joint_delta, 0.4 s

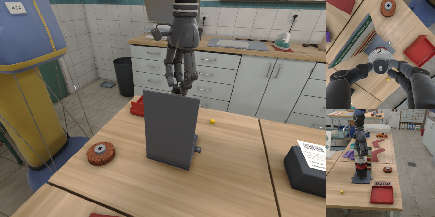R joints 111 31 -116 80 -79 20 15, 900 -264 250, 0 0 -100, -52 85 0, 40, tips 0 -32 176, 15 31 178, -15 31 178. Torso joints 699. Camera 951 -726 460, -18 82 -54, 98 22 1

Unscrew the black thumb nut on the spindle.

R471510554493461469946501t500500500i500500500m500500500
